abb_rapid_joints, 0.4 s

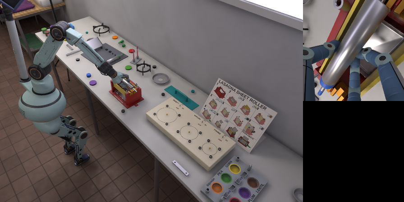R joints 57 26 105 60 35 82, 385 -429 112, 53 -9 -84, -84 6 -53, 17, tips 0 -33 147, 5 7 146, -5 7 146. Torso joints 261. Base. Camera -454 -1532 1250, 52 51 -69, 70 -71 0
MoveAbsJ [56.6,26.2,104.8,59.7,34.6,82.2], vmax, fine, tool0;
g_MoveTo 17.4;
Set_thumb [0.0,-33.1,146.8];
Set_index [5.1,6.8,146.2];
Set_middle [-5.5,6.5,145.9];
Set_torso [261.1];
Set_base [0.0,0.0,0.0];

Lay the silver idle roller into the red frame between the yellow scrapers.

MoveAbsJ [56.5,26.2,105.0,60.0,34.4,82.0], vmax, fine, tool0;
g_MoveTo 15.6;
Set_thumb [0.0,-33.7,146.9];
Set_index [5.7,7.4,146.2];
Set_middle [-6.0,7.1,146.0];
Set_base [-0.1,0.2,0.0];
